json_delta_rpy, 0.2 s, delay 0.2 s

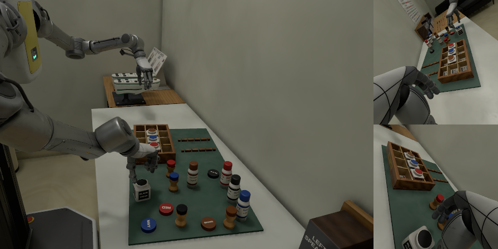R 443 -346 107, 3 2 -100, 83 55 4, 59, tips 12 13 134, 26 88 135, 7 89 135, -11 43 71. L 573 309 212, 0 0 -100, -34 94 0, 60, tips 12 -13 134, 26 -89 136, 7 -89 135, -11 -44 71. Base. Camera 310 -1050 636, 33 84 -43, 94 -34 7

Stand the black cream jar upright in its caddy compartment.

{"right": {"position": {"x": -0.2, "y": -0.3, "z": -0.1}, "grip": 0.56, "index": {"index_x": 0.0, "index_y": -1.2, "index_z": 0.0}}}
